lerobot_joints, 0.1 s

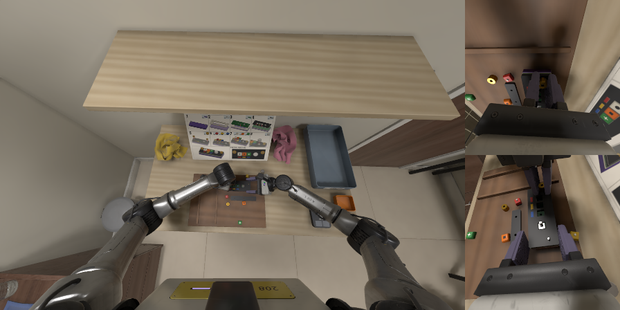R joints 16 38 -60 91 -77 37 -86, 355 -88 42, 3 87 -50, 100 -3 0, 52. L joints 25 17 -65 95 -150 91 140, 370 32 47, 0 0 -100, 98 -22 0, 14. Torso joints 489. Base. Head 0 69. Camera 216 0 832, 36 0 -93, 0 -100 0
{"right_j1.pos": 15.9, "right_j2.pos": 38.0, "right_j3.pos": -60.0, "right_j4.pos": 90.7, "right_j5.pos": -76.9, "right_j6.pos": 37.1, "right_j7.pos": -86.4, "right_grip.pos": 55, "left_j1.pos": 24.8, "left_j2.pos": 16.7, "left_j3.pos": -64.5, "left_j4.pos": 95.2, "left_j5.pos": -150.4, "left_j6.pos": 91.5, "left_j7.pos": 139.8, "left_grip.pos": 15, "t1.pos": 489.1, "forward.pos": 0.0, "left.pos": 0.0, "turn_left.pos": 0.0, "pan.pos": -0.1, "tilt.pos": 68.8}

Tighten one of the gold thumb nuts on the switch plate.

{"right_j1.pos": 15.9, "right_j2.pos": 37.9, "right_j3.pos": -60.0, "right_j4.pos": 90.6, "right_j5.pos": -76.8, "right_j6.pos": 37.2, "right_j7.pos": -86.6, "right_grip.pos": 47, "left_j1.pos": 26.0, "left_j2.pos": 17.2, "left_j3.pos": -66.1, "left_j4.pos": 95.2, "left_j5.pos": -149.3, "left_j6.pos": 90.8, "left_j7.pos": 135.2, "left_grip.pos": 0, "t1.pos": 489.1, "forward.pos": 0.0, "left.pos": -0.2, "turn_left.pos": 0.0, "pan.pos": -0.2, "tilt.pos": 68.8}
